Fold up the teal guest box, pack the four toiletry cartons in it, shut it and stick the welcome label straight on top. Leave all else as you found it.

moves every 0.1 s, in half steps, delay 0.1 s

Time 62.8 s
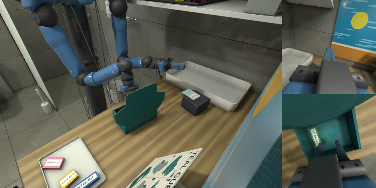C538 R486640407513596476411501455043e410617445 L559589429582486445445500417000e466622522

R418500446500522500500
R423500445498522499500
R433500440500524500500
R444500434503528500500
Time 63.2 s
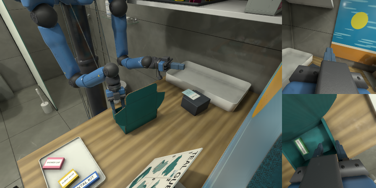C538 R468640395510596474405502470043e400620445 L559589429582486445445500417000e466622522

R457504427504530498500
R467506422507532498500
R475506418507532498500
R478506418507532498500
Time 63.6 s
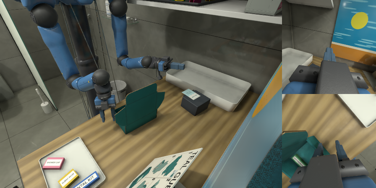C538 R458641378506597476400504493043e400619439 L559589429582486445445500417000e466622522

R479506417508534499500
R479506417508534499500
R481508418508534497500
R479508417508534497500
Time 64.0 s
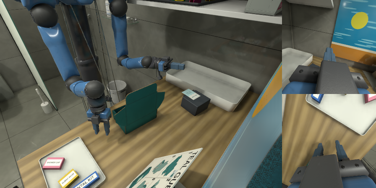C538 R453642360501598482402505519043e405614427 L559589429583486445445500417000e466622522

R479506417507534498500
R479506417507534498500
R479506417507534498500
R479506417508534497500
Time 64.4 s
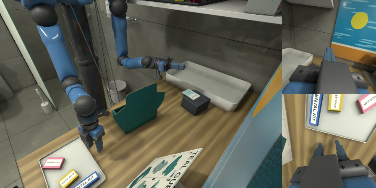C538 R448644341499599489411504545043e408607413 L559589429582486445445500417000e466622522

R481506418508532497500
R479506419507532498500
R481504426507530498500
R485504432507528498500
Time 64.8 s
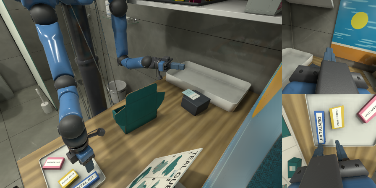C538 R444646322499600496425502567043e410594396 L559589429582486445445500417000e466622522

R487504447504520498500
R494500476501510498500
hold
hold
